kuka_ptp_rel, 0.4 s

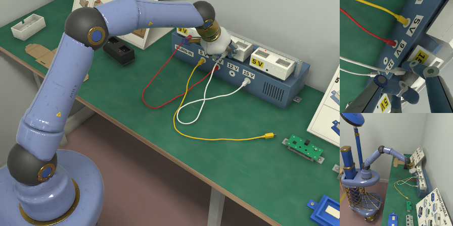R joints 0 35 -17 76 25 40 -26, 720 -102 125, 54 0 -84, 84 -1 54, 31, tips 0 28 102, 18 10 146, -19 10 146. Torso joints 417. Base. Camera -146 -605 877, 53 45 -72, 64 -77 -1

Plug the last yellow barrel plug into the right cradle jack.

PTP_REL {A1 -0.54, A2 -4.16, A3 -0.55, A4 3.43, A5 -0.92, A6 0.68, A7 -0.02}
GRIP(30.9)
